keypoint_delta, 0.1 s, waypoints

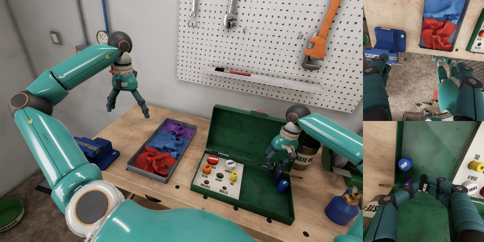R 404 547 542, 0 100 0, -100 0 8, 12, tips 0 -15 145, 12 14 146, -12 13 147. L -179 368 613, 0 100 0, 96 0 -29, 126, tips 0 75 145, 12 -74 147, -12 -74 147. Base. Camera 665, 3 55 83, 100 -5 0

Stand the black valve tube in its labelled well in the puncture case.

R469497498488500500512500498t500506498i500497499m500495498 L500500500500500500500500500 B500501500
